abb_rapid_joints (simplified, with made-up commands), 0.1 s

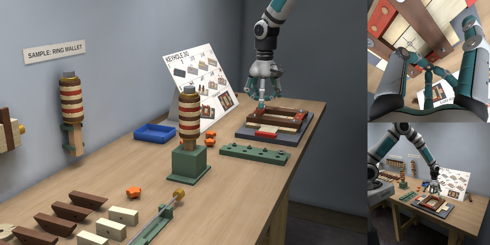R joints 26 37 108 1 35 -22, 515 -220 941, 0 1 -100, 100 -9 -1, 19, tips 0 -17 133, 95 -31 142, 10 14 133, -11 15 133, -98 -32 141. Torso joints 777. Base. Camera 182 1109 1309, 42 -85 -32, -90 -44 -1
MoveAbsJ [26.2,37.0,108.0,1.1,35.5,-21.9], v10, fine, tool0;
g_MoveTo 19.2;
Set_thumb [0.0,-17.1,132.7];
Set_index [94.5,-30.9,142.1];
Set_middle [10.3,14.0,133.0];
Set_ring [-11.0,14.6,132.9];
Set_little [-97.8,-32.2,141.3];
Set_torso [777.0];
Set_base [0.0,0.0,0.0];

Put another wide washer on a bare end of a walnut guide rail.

MoveAbsJ [31.1,41.3,101.3,0.5,37.6,-44.2], v400, fine, tool0;
g_MoveTo 3.9;
Set_thumb [0.0,-14.1,130.6];
Set_index [94.0,-30.8,142.4];
Set_middle [7.4,12.0,131.0];
Set_ring [-8.8,12.0,130.5];
Set_little [-101.9,-33.6,137.8];
Set_base [-0.1,-0.3,0.0];
